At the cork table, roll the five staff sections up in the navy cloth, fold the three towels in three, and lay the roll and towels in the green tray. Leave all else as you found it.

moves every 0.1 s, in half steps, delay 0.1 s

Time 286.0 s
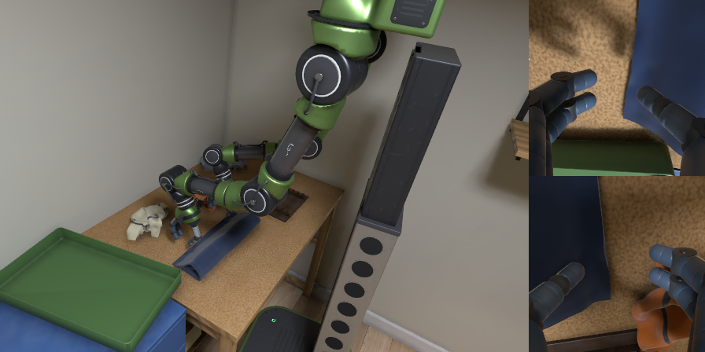C531 R482716532490599506415488551066t500457646i512541647m488541647e555634534 L454716485489599507585513450036t500527645i512474646m488474647e514633446

R511464466510500518500 L497454438513502524500
R511468460509500517500 L495452434513502524500
R511472458509500514500 L495452434514504523500
R511476455507500513500 L493454434513506521500
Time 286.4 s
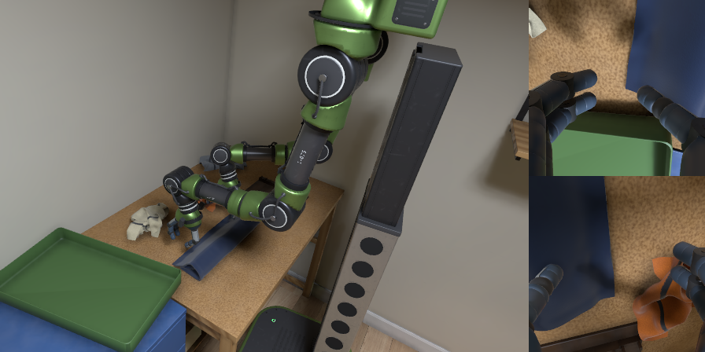C531 R483710526480597512417477550099t500441646i512557647m488557647e565636532 L453707474474595516582530451036t500527645i512474646m488474647e529637435

R511478452506500511500 L493454434510508518500
R512480448504500510500 L491454432509508517500
R512480445504500510500 L493454431510508516500
R512482442506500508500 L493456431511508517500
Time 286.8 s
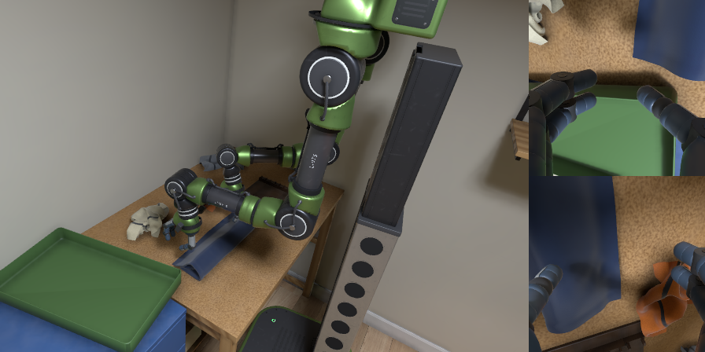C531 R485706517474595516418470549099t500441646i512558647m488557647e570637531 L450699462466591524575542449036t500527645i512474646m488474647e538638431

R512484439506500508500 L494458432510510516500
R512488442504500507500 L493462436509508517500
R511492446501498507500 L494466443507508513500
R510496459501498507500 L497474458506506511500
